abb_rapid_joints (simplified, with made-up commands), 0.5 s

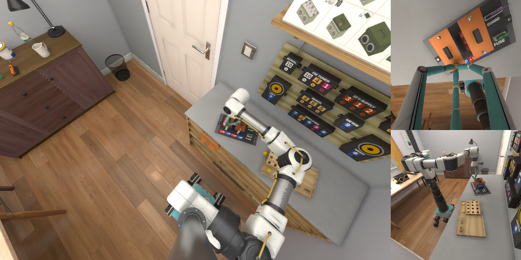R joints 87 3 -90 89 86 -90 -145, 544 153 107, 0 0 -100, -64 -77 0, 8, tips 0 -11 199, 9 5 199, -9 5 200. Torso joints 363. Base. Camera 50 35 1045, 31 26 -92, 63 -77 0
MoveAbsJ [87.5,3.2,-89.8,88.7,85.6,-90.0,-144.8], v10, fine, tool0;
g_MoveTo 8.3;
Set_thumb [0.0,-10.8,199.5];
Set_index [8.8,5.3,199.3];
Set_middle [-9.1,5.5,199.7];
Set_torso [363.1];
Set_base [0.0,0.0,0.0];

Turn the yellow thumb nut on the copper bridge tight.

MoveAbsJ [86.6,3.4,-89.8,88.6,84.8,-89.7,-124.4], v20, fine, tool0;
g_MoveTo 8.7;
Set_thumb [0.0,-11.0,199.4];
Set_index [8.3,4.6,199.4];
Set_middle [-9.5,5.5,199.8];
Set_base [0.0,-0.1,0.0];
